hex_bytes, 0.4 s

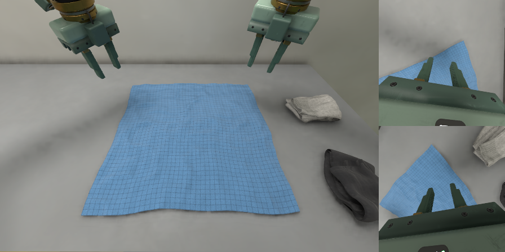R 179 195 366, -2 99 11, 89 7 -46, 38. L -212 211 374, 0 99 12, 60 -9 80, 40. Base. Head 0 50. Camera 485, 0 77 64, 100 0 0

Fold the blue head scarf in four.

8E97BB8CD7EF7EBAD8A6C8398C48B580E7F165FAB4800800800800800
